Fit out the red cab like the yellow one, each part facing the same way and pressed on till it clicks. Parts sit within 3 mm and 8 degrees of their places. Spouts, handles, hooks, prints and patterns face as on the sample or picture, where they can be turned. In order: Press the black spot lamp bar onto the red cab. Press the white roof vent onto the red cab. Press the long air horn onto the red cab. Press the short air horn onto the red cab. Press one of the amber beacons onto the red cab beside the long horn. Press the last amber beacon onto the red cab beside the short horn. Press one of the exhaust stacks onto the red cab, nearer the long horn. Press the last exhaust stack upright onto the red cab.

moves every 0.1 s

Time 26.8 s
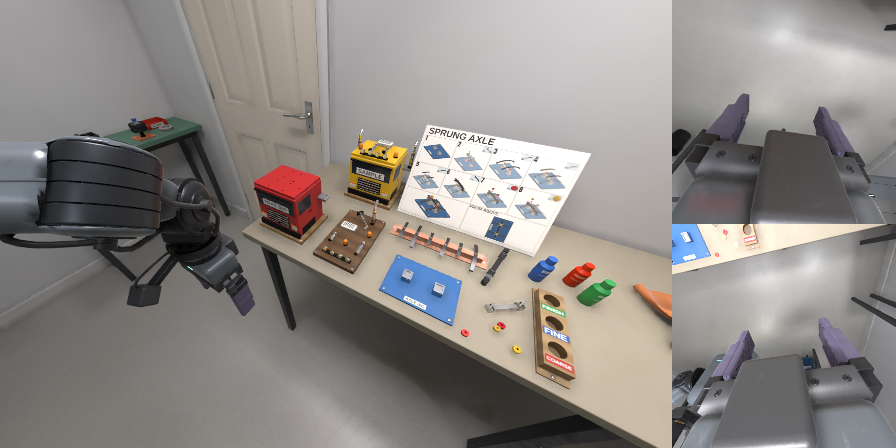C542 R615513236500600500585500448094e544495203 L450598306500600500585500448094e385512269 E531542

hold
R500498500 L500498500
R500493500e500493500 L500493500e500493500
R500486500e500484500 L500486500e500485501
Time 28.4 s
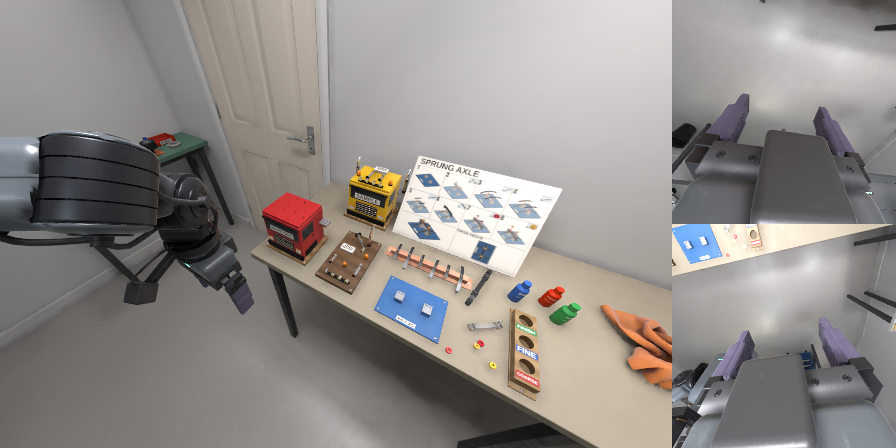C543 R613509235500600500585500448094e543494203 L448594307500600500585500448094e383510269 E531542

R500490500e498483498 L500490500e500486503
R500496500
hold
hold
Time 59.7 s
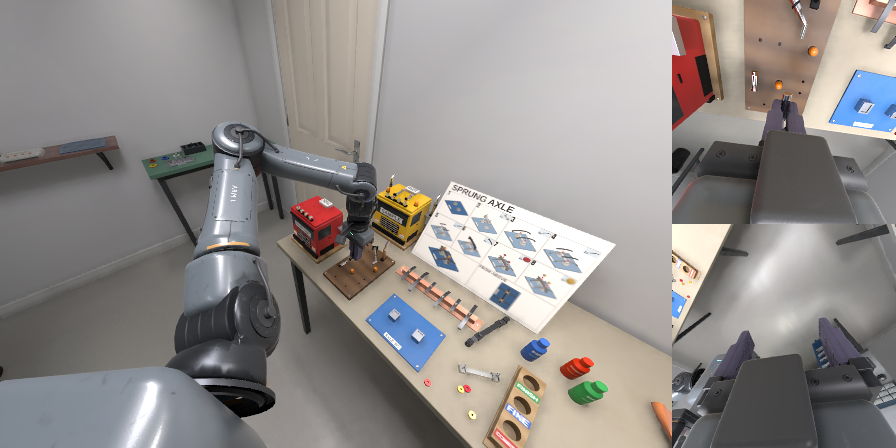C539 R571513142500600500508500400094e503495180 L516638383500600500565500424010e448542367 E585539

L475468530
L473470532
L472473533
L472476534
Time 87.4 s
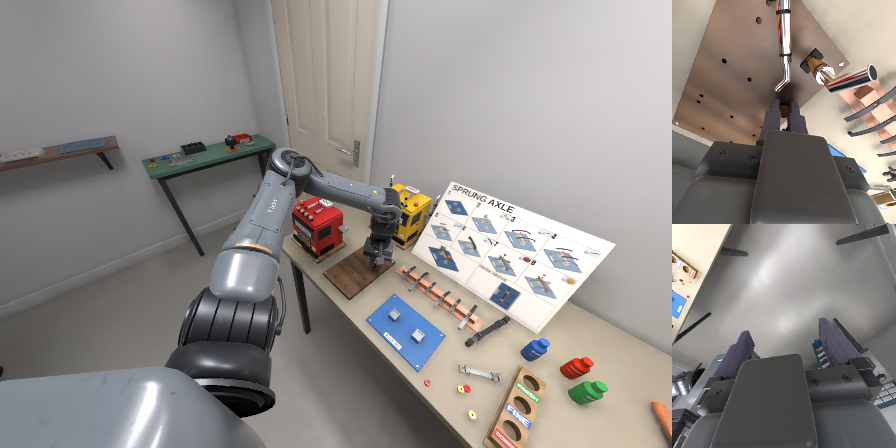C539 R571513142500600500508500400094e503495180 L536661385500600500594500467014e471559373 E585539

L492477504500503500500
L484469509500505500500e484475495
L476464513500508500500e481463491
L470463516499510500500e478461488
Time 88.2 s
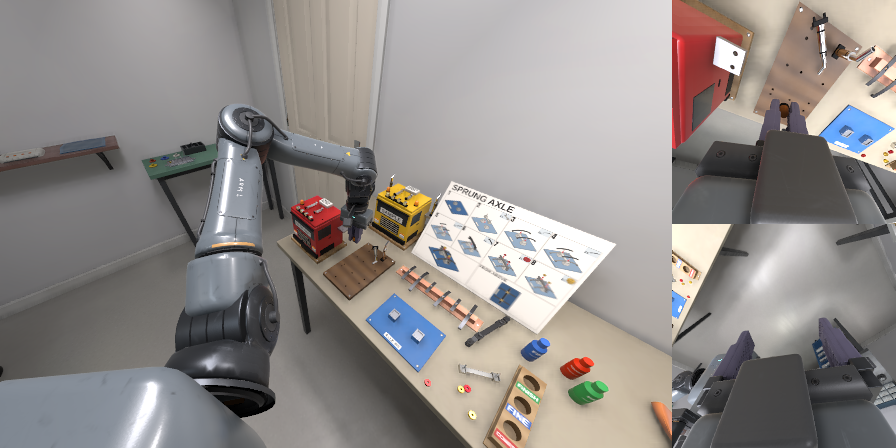C539 R571513142500600500508500400094e503495180 L515632397500600500582500443014e454533364 E585539

L464469519500512500500
L463471520500512500500
L463474520500511500500
L464479519500509501500
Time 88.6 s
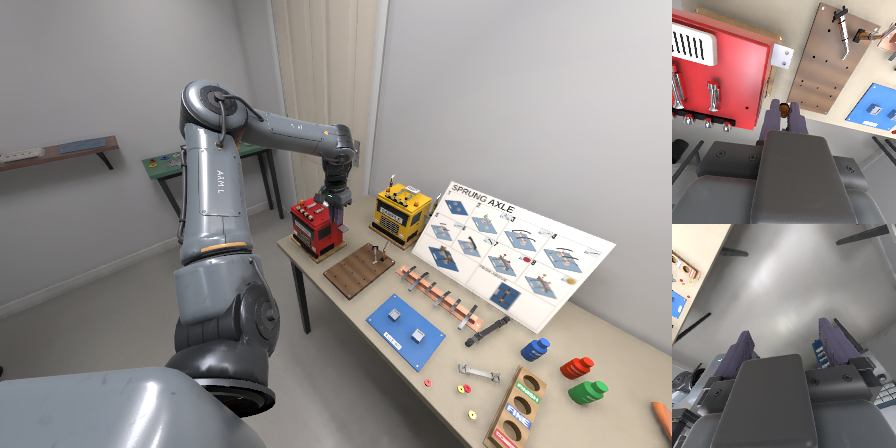C539 R571513142500600500508500400094e503495180 L498619406501600500570499429014e446524356 E585539

L467486517500507501500
L478499512
L490509506500501500500
L497511502
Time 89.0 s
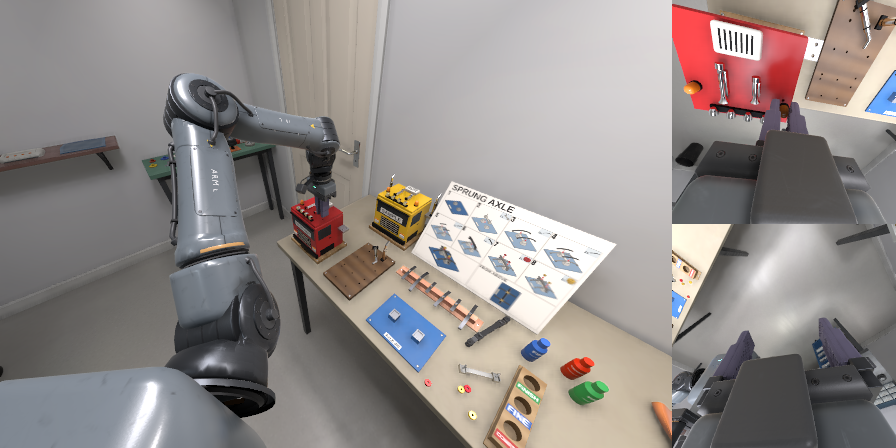C539 R571513142500600500508500400094e503495180 L488618411500600499565500424014e443523354 E585539

L499506500
L500502500501500500500
hold
hold
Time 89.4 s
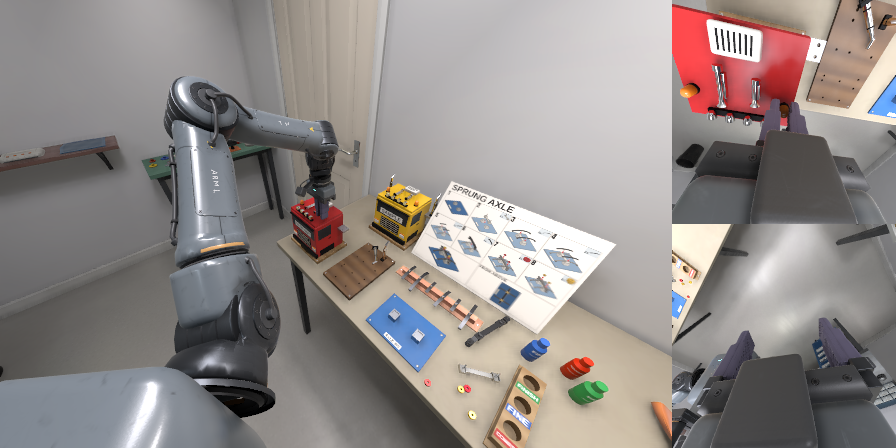C539 R571513142500600500508500400094e503495180 L488619411500600500565500424014e443523355 E585539

hold
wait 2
L500502500e503498500
L500504500
L500505500
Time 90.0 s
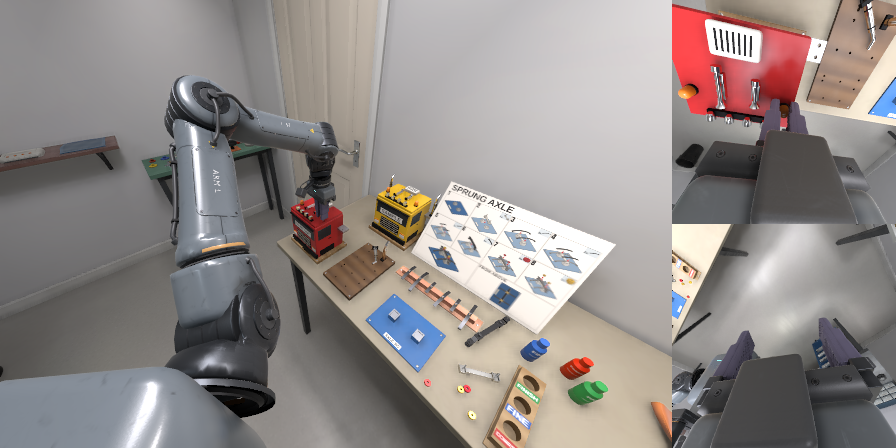C539 R571513142500600500508500400094e503495180 L488621411500600500565500424014e443523355 E585539

L500505499
L500504500
L500504500
L500505500
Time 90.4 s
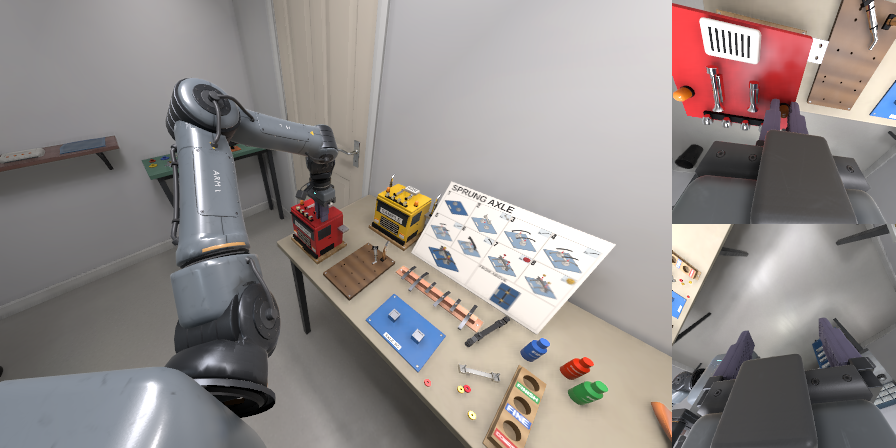C539 R571513142500600500508500400094e503495180 L488622411500600500565500424014e443524355 E585539

L500506499
hold
L500506499
hold
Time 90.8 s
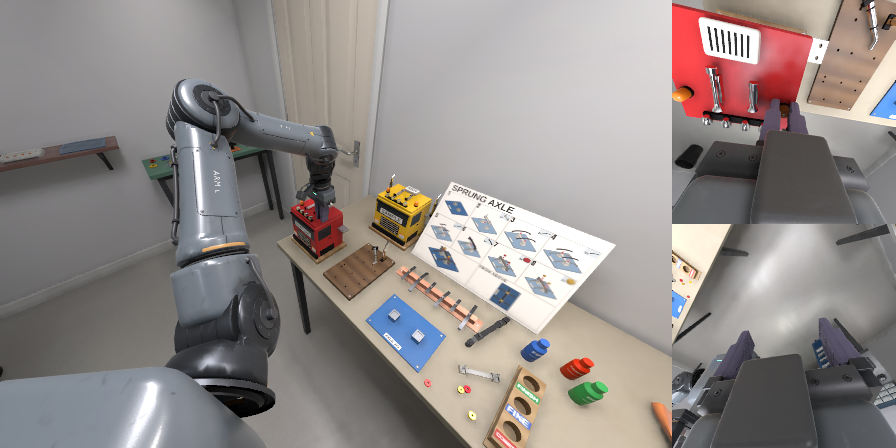C539 R571513142500600500508500400094e503495180 L488623411500600500565500424014e443524355 E585539

hold
L500503499
L500501500500501500511
hold
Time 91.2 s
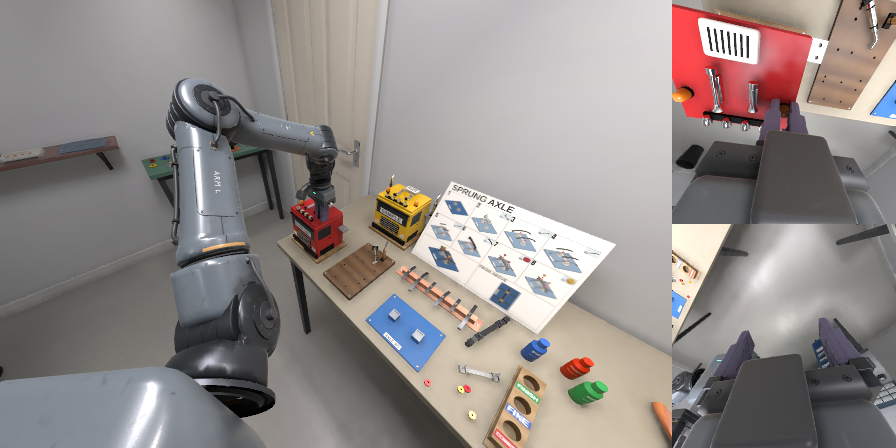C539 R571513142500600500508500400094e503495180 L488622411500600500565500424014e443524355 E585539

L500501500500500500500
hold
hold
hold
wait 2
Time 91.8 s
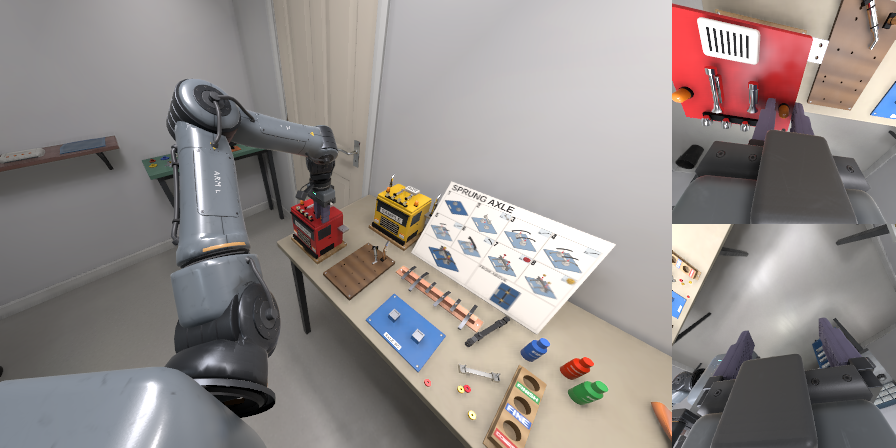C539 R571513142500600500508500400094e503495180 L488623411500600500565500424025e443524356 E585539

L500494500
L502487500
L510481498
L521479496500500500503
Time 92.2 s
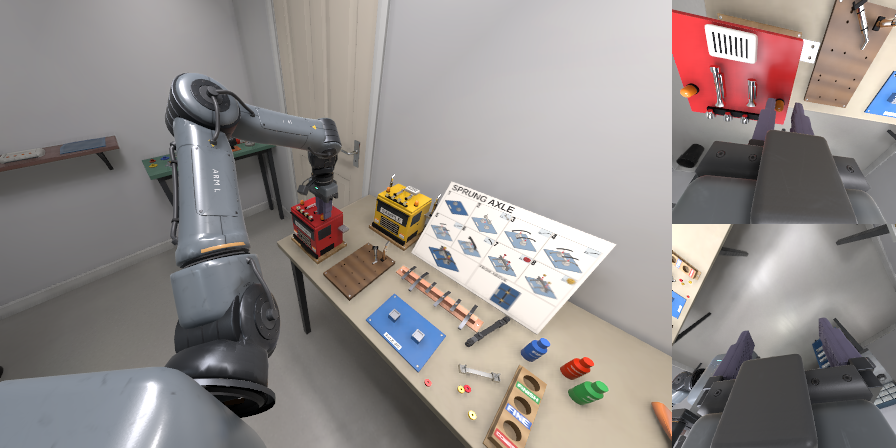C539 R571513142500600500508500400094e503495180 L491616410500600500565500424025e444522354 E585539

L536487493
L547499491
L551507489e532507511
L551511490e534509511
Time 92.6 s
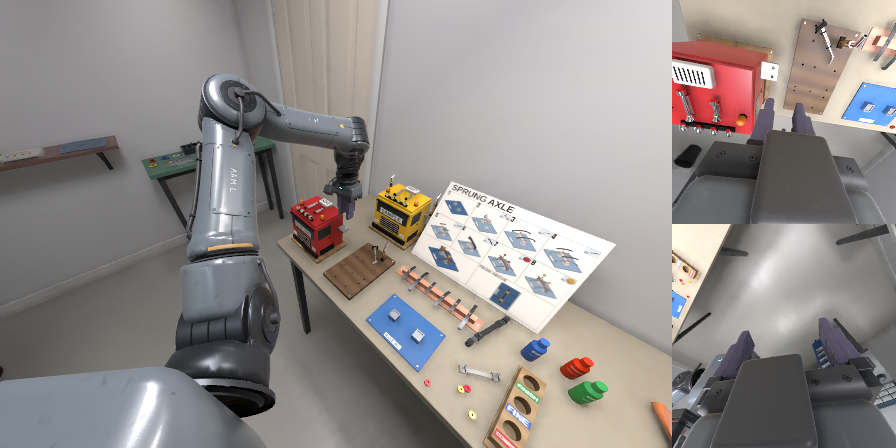C539 R571513142500600500508500400094e503495180 L512616406500600500565500424028e455523357 E585539

L551514490e535512511
L550516490e536513510
L549519490e538513508
L547521491
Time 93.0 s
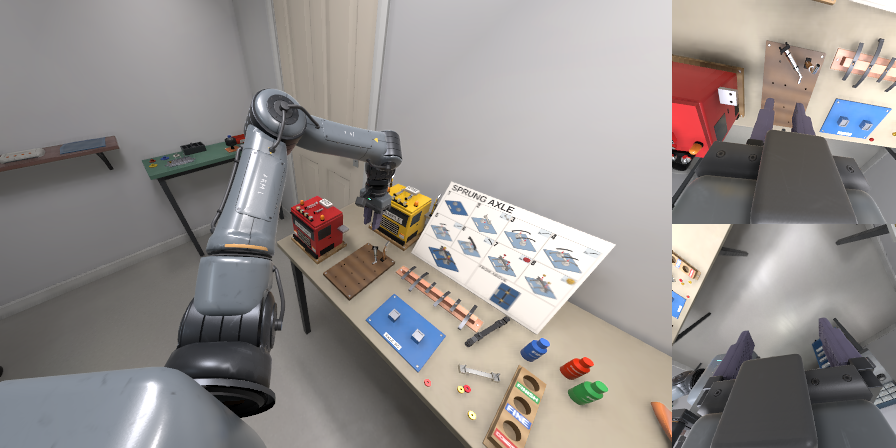C539 R571513142500600500508500400094e503495180 L534624402500600500565500424028e472528361 E585539

L542524492
L535526493
L521525496
L508520499
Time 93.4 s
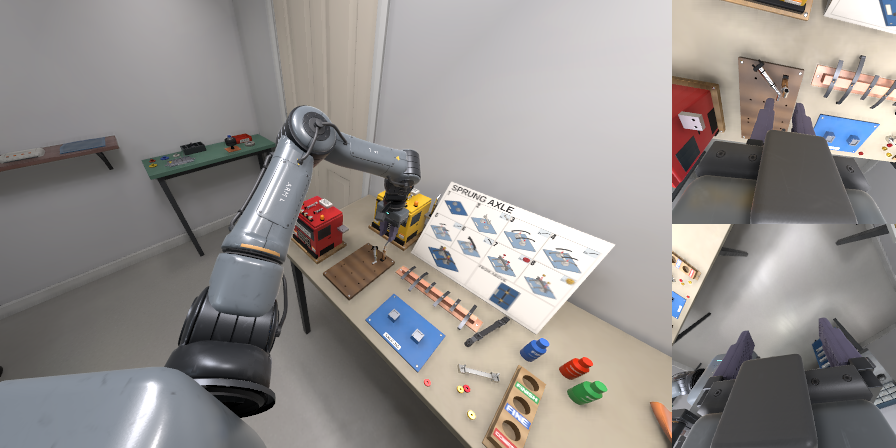C539 R571513142500600500508500400094e503495180 L546635399500600500565500424028e485535363 E585539

L502513500
L501506500
L500502500
hold
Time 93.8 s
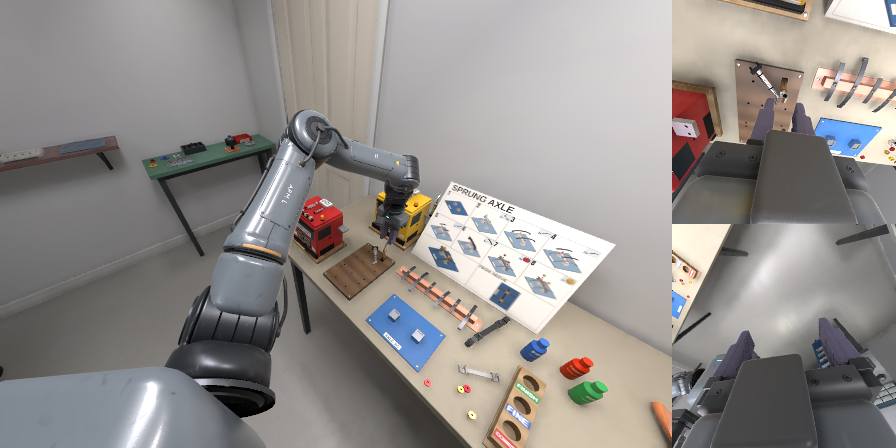C539 R571513142500600500508500400094e503495180 L547638399500600500565500424028e486537363 E585539

hold
hold
L500505500
L500510500
L499515500
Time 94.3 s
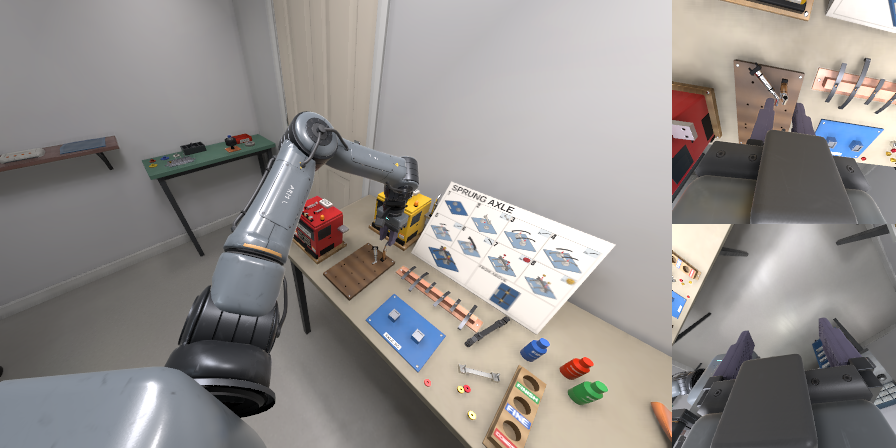C539 R571513142500600500508500400094e503495180 L547640399500600500565500424028e486538364 E585539

L499518500
L500520499
L500521499
L500518500
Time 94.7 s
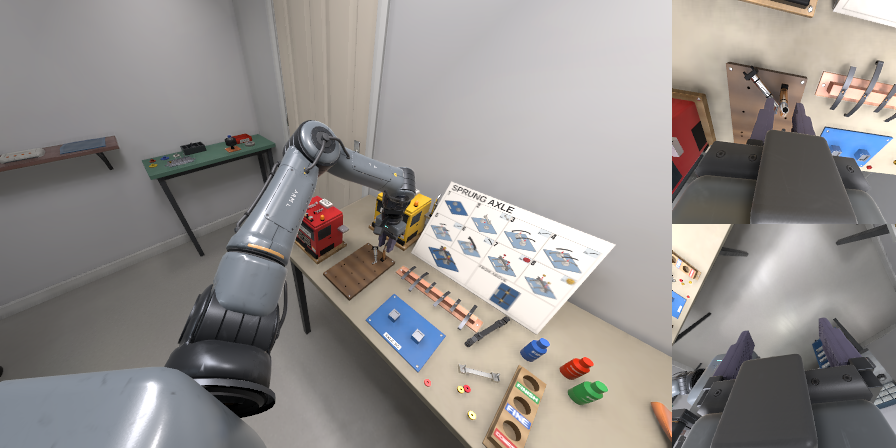C539 R571513142500600500508500400094e503495180 L546649399500600500565500424028e488543365 E585539

L500514500
L500509500
L500505500
hold
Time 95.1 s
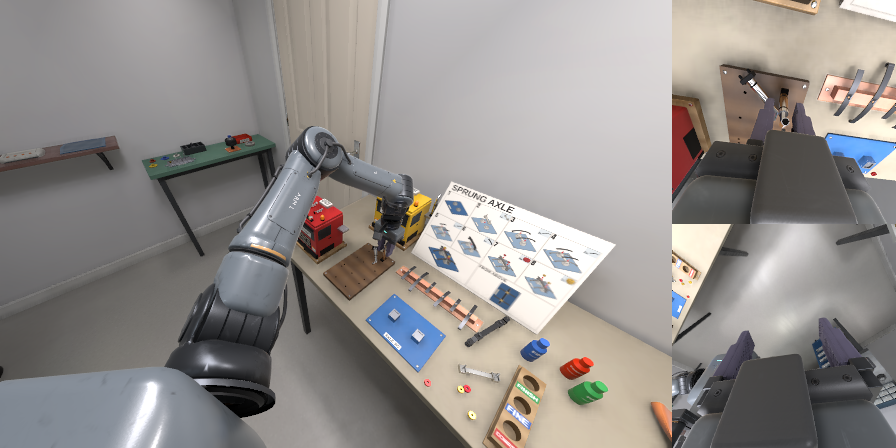C539 R571513142500600500508500400094e503494180 L546653399500600500565500424028e488545366 E585539

hold
L500500500500500500472
hold
hold
hold
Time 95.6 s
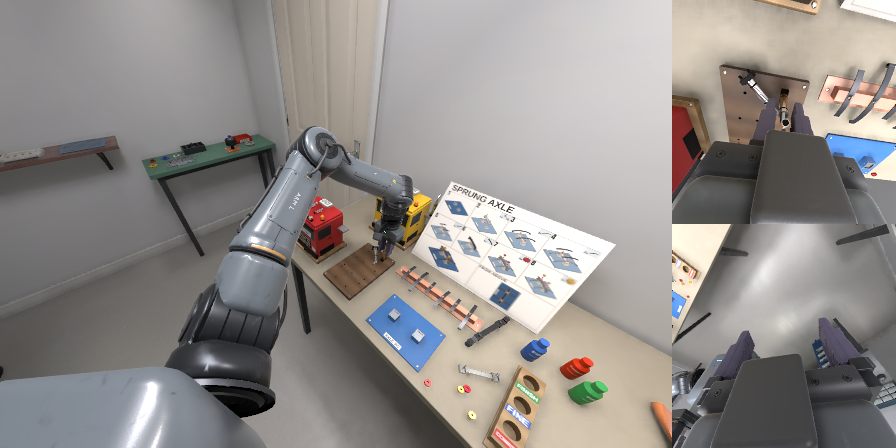C539 R571513142500600500508500400094e503494180 L546653399500600500565500424017e489545366 E585539

hold
hold
hold
hold
L500495500
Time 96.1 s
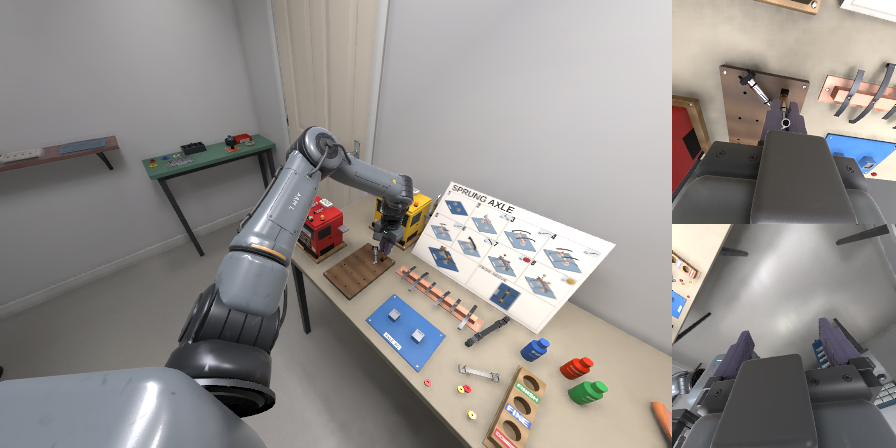C539 R571513142500600500508500400094e503494180 L546653399500600500565500424012e489545366 E585539

L499489501
L497482503
L492475506e492485496
L484468512
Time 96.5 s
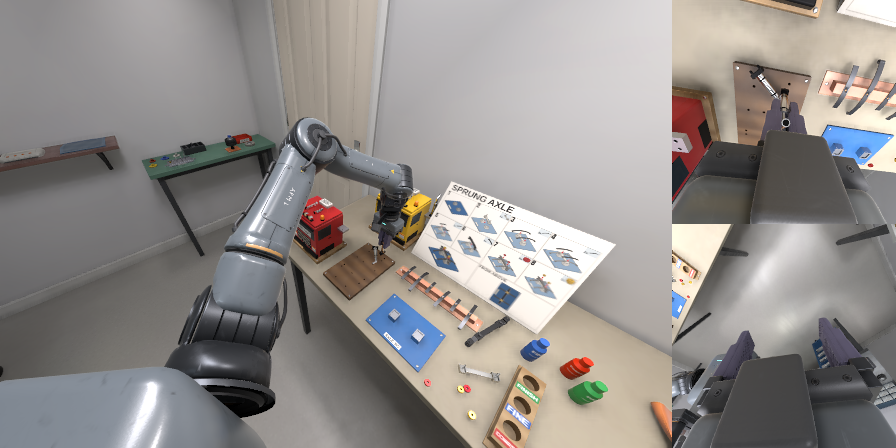C539 R571513142500600500508500400094e503495180 L544643401500600500565500424012e486541365 E585539

L477463518
L472463521
L470464523
L468465524
